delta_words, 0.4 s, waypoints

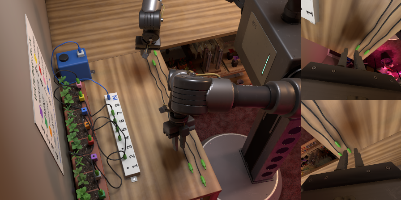R -38 1090 1125, -16 94 31, -99 -14 -8, 19. L 98 1086 608, 4 93 -35, 88 14 46, 19. Camera 1196, -1 79 61, 100 1 0

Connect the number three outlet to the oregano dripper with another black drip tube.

R right 7 down 58 away 53 tipaway 20 ccw 10 tipright 5 L right 41 down 62 near 10 tipnear 14 cw 10 tipright 14
